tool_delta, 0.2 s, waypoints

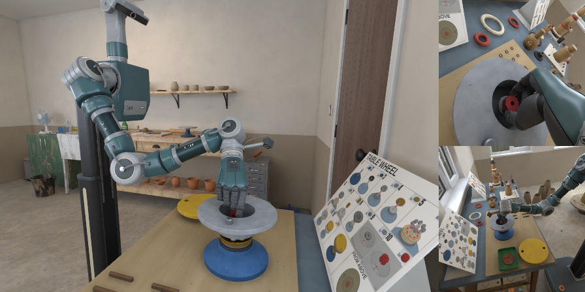R 49 263 522, -1 100 0, -2 0 -100, 13, tips 9 28 124, 15 66 125, 7 45 63, -10 43 56, -22 42 51. Base. Camera 400, 0 17 99, 100 -1 0

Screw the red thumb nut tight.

R497500499500500484487t514533487i506469487m500499500r500500499l500500500 B500500500
